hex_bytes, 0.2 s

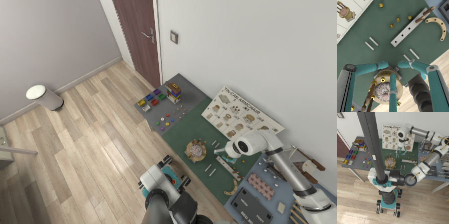R 322 786 105, -2 100 0, -53 -1 -85, 27, tips 0 -20 199, 17 10 199, -17 10 200. Base. Camera 1773, 0 89 45, 100 0 0

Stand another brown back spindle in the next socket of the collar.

A028228B18158008AFD88800800800800800800800800800800800800
